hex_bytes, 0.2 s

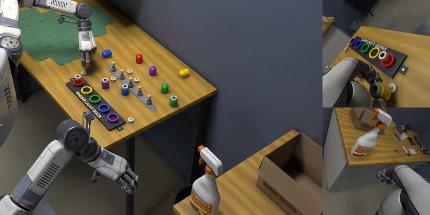R -82 1087 833, 0 100 0, 99 0 -12, 96, tips 15 -12 123, 21 106 124, 4 106 125, -13 107 122, -28 104 102. L -286 1319 1699, 0 100 1, -23 -1 97, 25, tips 15 -26 124, 24 -65 126, 6 -66 125, -10 -42 57, -22 -41 52. Base. Camera 1393, 3 69 73, 100 -5 0

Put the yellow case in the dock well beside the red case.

80080080080080080000080080080080080080080080080080080080080080080081E5B272C81381294FE588008008008008008008008008007F47F67FB7FC7F57F4800800800
